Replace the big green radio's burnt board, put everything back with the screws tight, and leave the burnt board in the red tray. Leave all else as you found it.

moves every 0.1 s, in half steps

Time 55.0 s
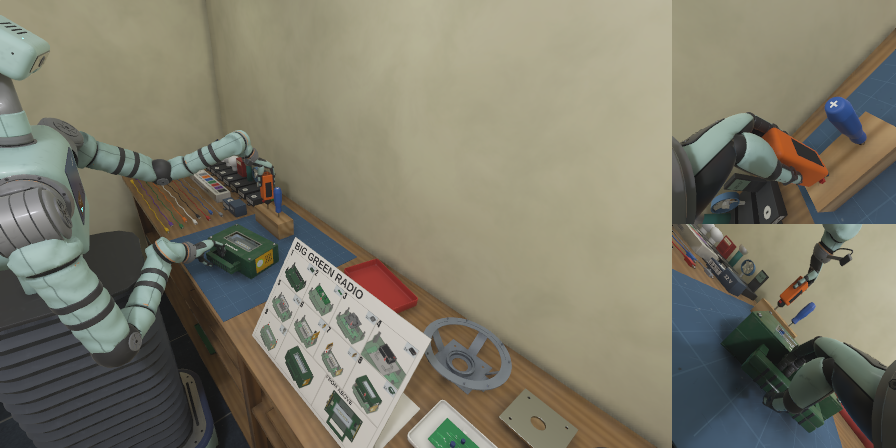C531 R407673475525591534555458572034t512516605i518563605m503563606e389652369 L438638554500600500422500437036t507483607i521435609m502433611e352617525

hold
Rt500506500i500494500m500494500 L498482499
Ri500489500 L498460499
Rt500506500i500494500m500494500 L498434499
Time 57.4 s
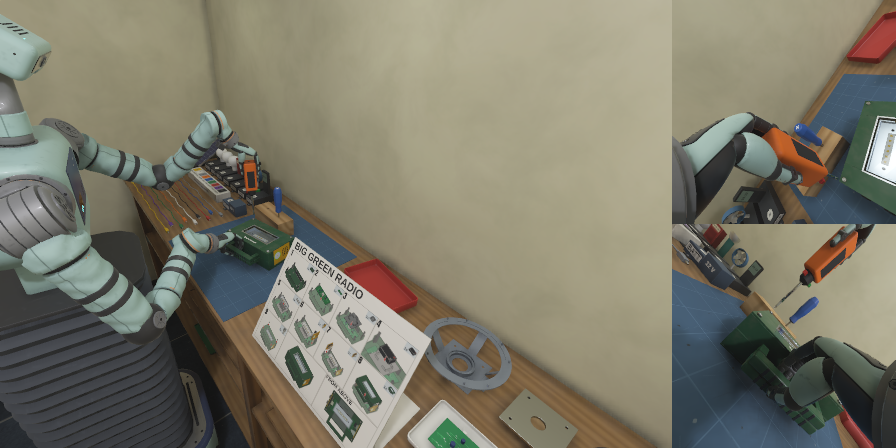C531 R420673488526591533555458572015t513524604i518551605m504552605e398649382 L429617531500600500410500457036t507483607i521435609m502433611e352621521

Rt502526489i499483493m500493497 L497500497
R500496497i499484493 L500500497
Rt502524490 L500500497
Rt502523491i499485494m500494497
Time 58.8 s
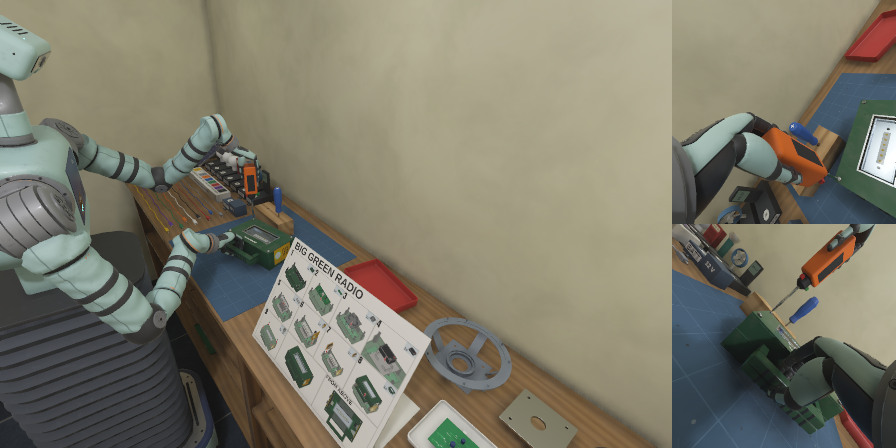C531 R420673488526591533555458572015t513525604i517552605m503552605e398649382 L429620529500600500410500457036t507483607i521435609m502433611e351623520

L497510497
Rt502522492 L498510499
hold
L500512500
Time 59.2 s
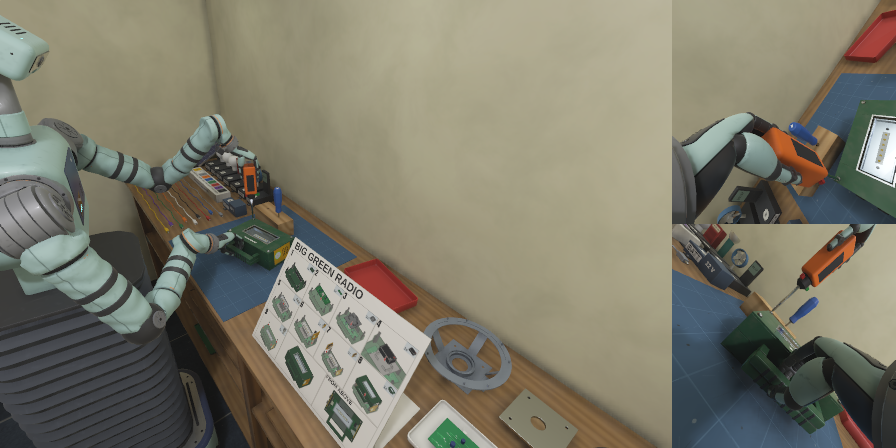C531 R420673487526591533555458572015t513525604i517552605m504553605e398648382 L428620529500600500410500457036t506483607i521435609m502433611e351623520

hold
Rt501520492i500485494
hold
hold
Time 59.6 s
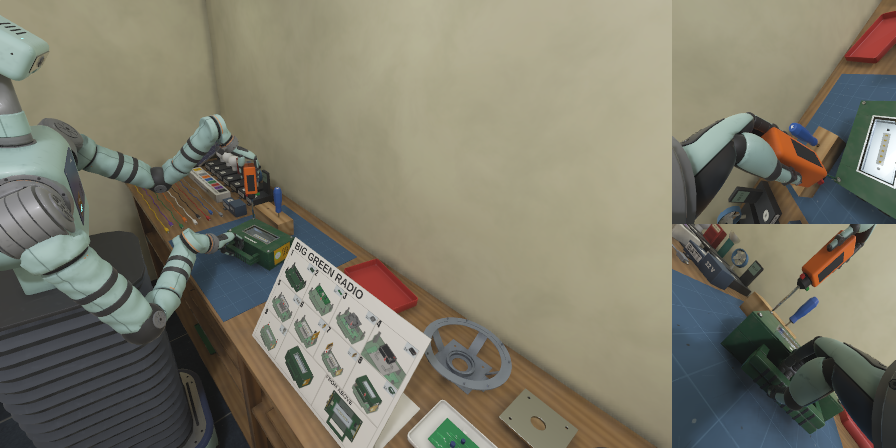C531 R420673487526591533555458572015t513525604i517552605m504553605e398648382 L429620529501600500410500457036t506483607i521435609m501433611e351623520

hold
L500512500
L499510502
L497510500
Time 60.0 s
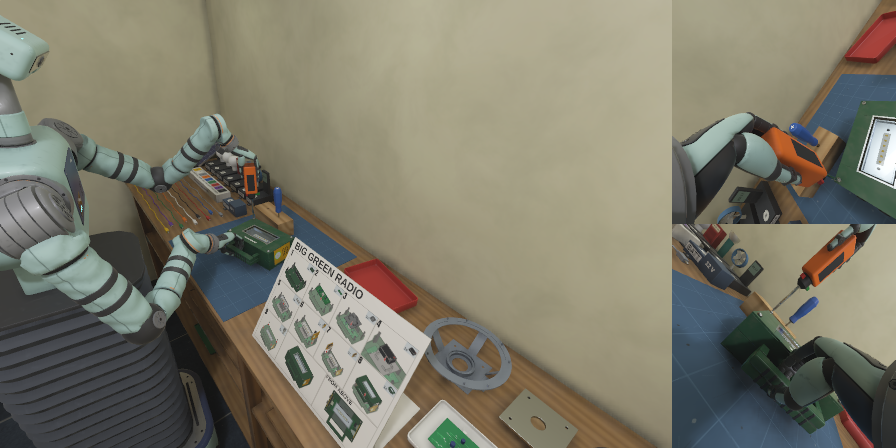C531 R420673487526591533555458572015t513525603i517552605m504553605e398648382 L429620529500600500410500457036t506483607i521435609m502433611e351623520

hold
hold
hold
hold
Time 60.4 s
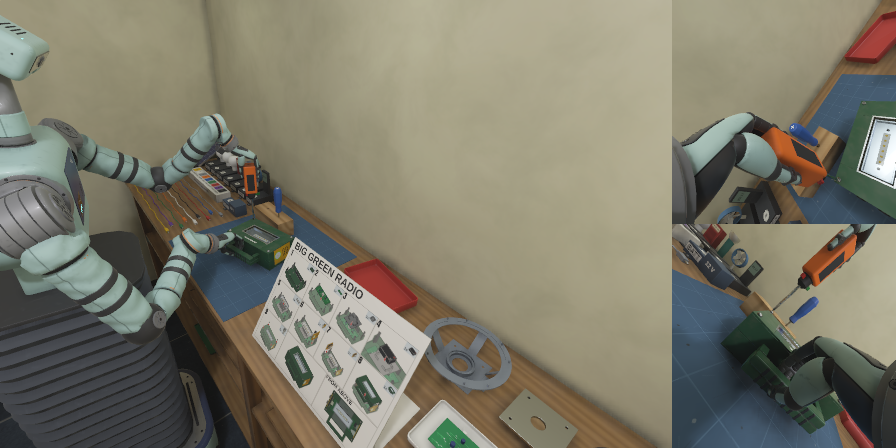C531 R420673487526591533555458572015t513525603i517552605m504553605e398648382 L429619529500600500410500457036t506483607i521435609m501433611e351623520

L497510500
hold
L500510500
hold
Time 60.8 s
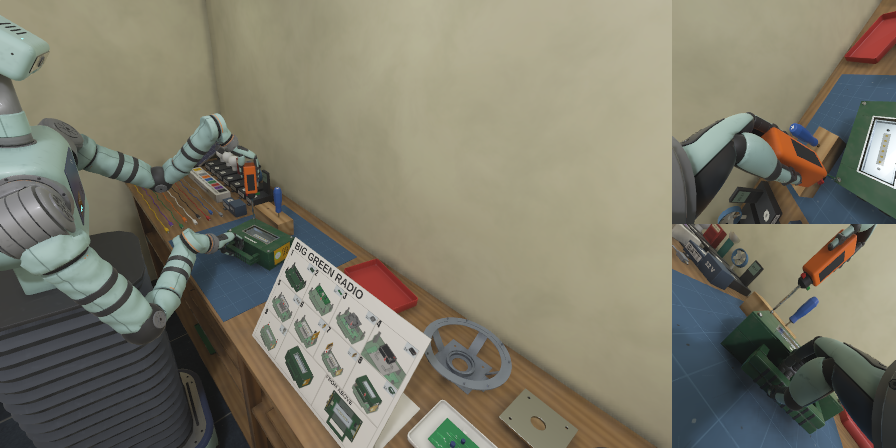C531 R420673487526591533555458572015t512525603i517552605m504553605e398648382 L429619529500600500410500457036t506483607i521435609m501433611e351623520

hold
L497510500
hold
hold
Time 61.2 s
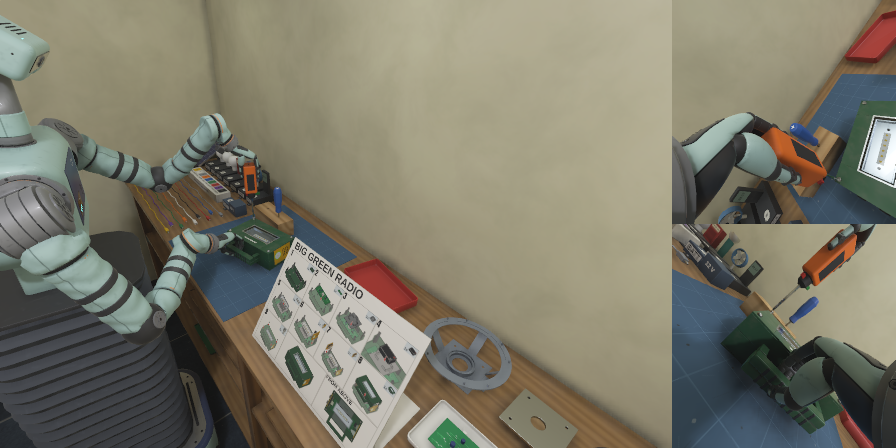C531 R420673487526591533555458572015t512525603i517552605m504553605e398648382 L429619529500600500410500457036t506483607i521435609m501433611e351623520

hold
L498510499
hold
hold
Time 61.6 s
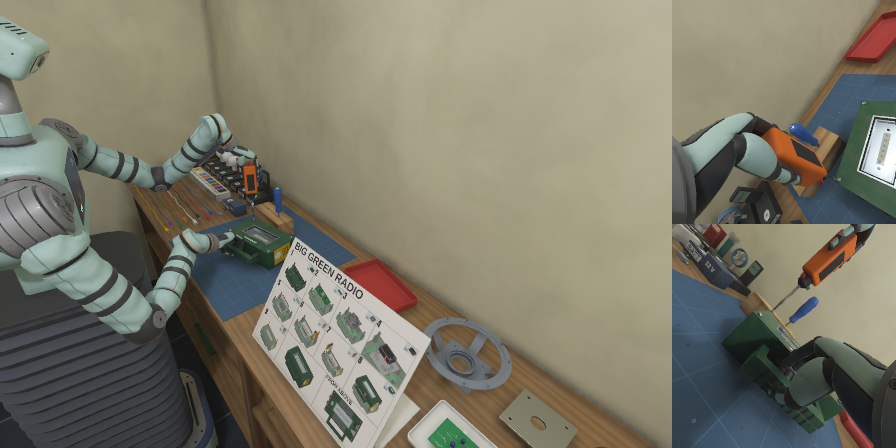C531 R420673487526591533555458572015t512525603i517552605m504553605e398648382 L429619529500600500410500457036t506483607i521435609m501433611e351623520

hold
L498498499
L498486499
L498484499
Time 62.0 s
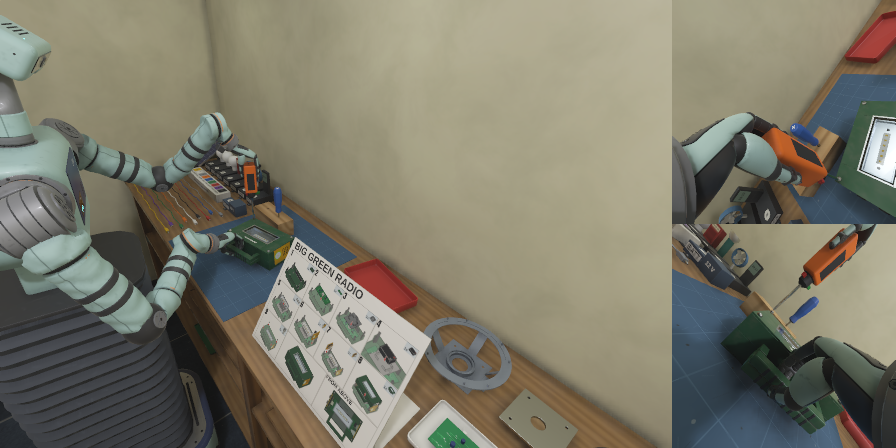C531 R421673488526591533555458572015t512525603i517552605m504553605e398649382 L429618530500600500410500457036t506483607i521435609m501433611e352622521

Rt501522492i500484494m499494498 L495486496
Rt501524491i500484493 L491490489
L486490483
Rt501523491 L480486475
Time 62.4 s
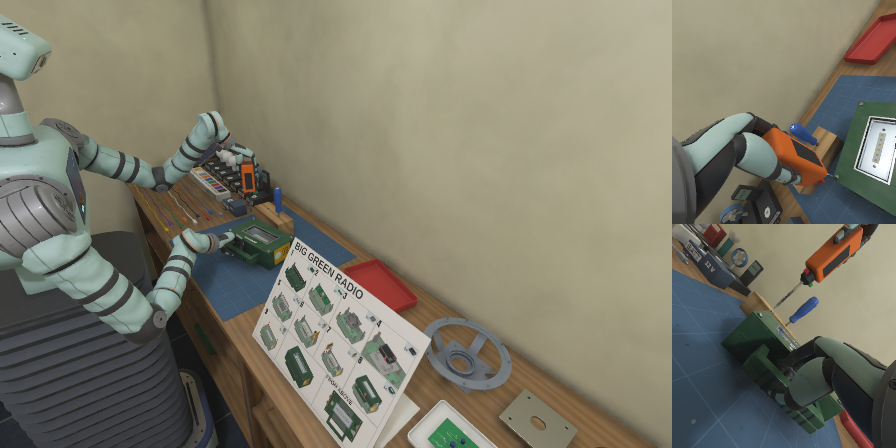C531 R421673488526591533555458572014t512525604i518551605m503553605e398649382 L427617527500600500410500457036t506483607i521435609m501433611e352622520

Rt501521493i499485494 L470484464500502500500
Rt501520493i500486494m501495498 L459486446500508500500
L448488435497512500500e472504518
Rt501518494i500487495 L450492436497512500500e458486546
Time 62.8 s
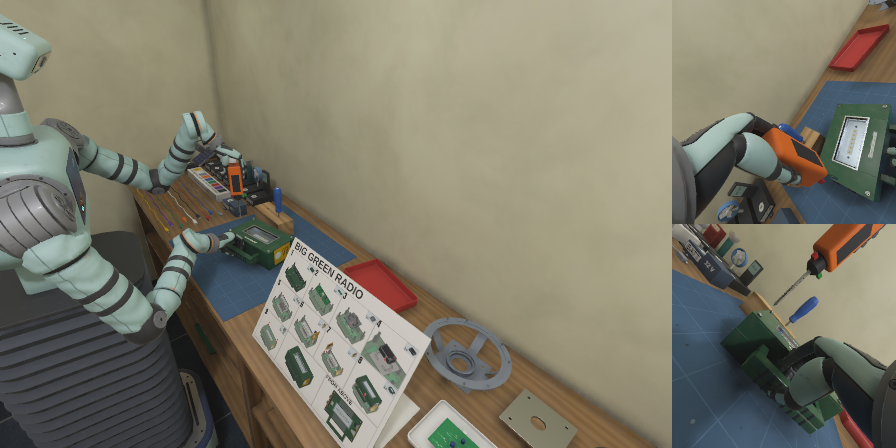C531 R421673487526591533555458572015t512525604i519551605m503553605e398649382 L419615517501600499408500461036t506483607i521435609m501433611e348625521

Ri498488495m500496498 L455496445499512502500e460474553
L466500460497510503500e472478539
L478500473497506503500e482484524
Rt501520493i500486494m500495498 L489500485e491494511
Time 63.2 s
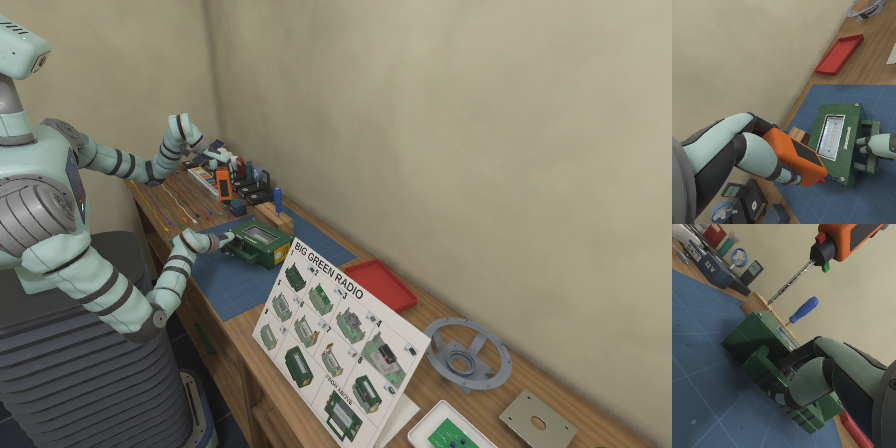C531 R421673488526591533555458572015t512525604i517552605m503553605e398648382 L411616509500600499405500467036t506483607i521435609m501433611e341621529

Rt501522492i500484494m500494498 L498500493e496502502
Rt502523491i499484493m501494497 L500500497e498506499
L498500499e498506499
Rt501522492i499485494 Le498504499
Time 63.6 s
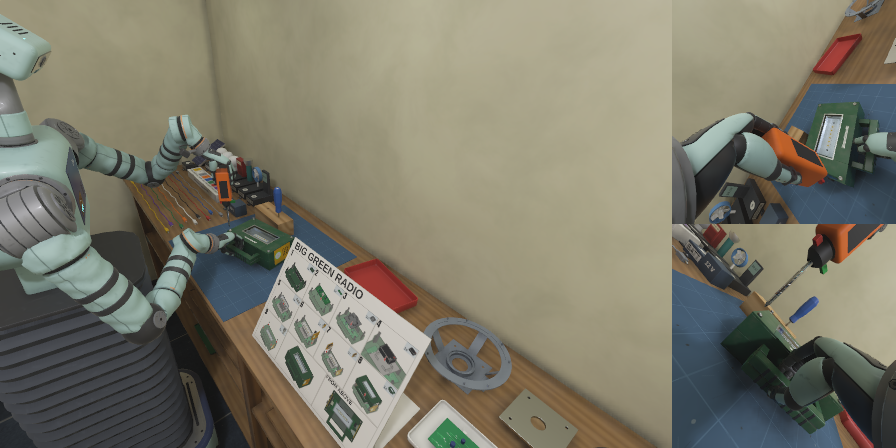C531 R421673488526591533555458572015t512525604i517552605m504553605e398648382 L411617508500600498405499468036t506483607i521435609m501433611e341622529

hold
Rt502523491i499484493 L498494496
Ri498485494
Rt501521492m500494498
